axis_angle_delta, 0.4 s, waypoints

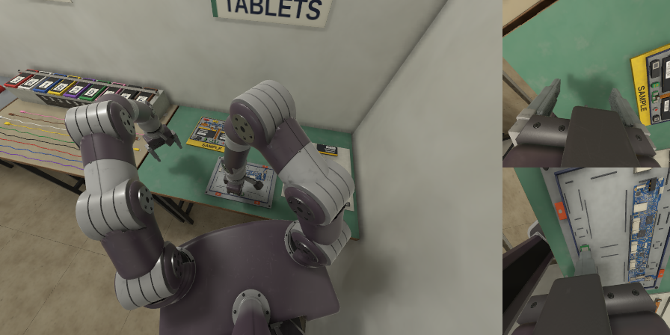R 319 -25 34, 0 0 -100, 90 -44 0, 0. L 546 243 87, 1 0 -100, 50 -87 1, 94. Base. Camera 10 -13 721, 51 -11 -85, -21 -98 0

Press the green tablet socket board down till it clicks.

right position: -0.1 0.0 -0.5; rotation: 0.26 0.62 -0.74 0.4; gripper: 0.0
left position: 0.0 0.0 0.0; rotation: 1.00 -0.05 0.03 0.1
base: 0.0 0.0 0.1
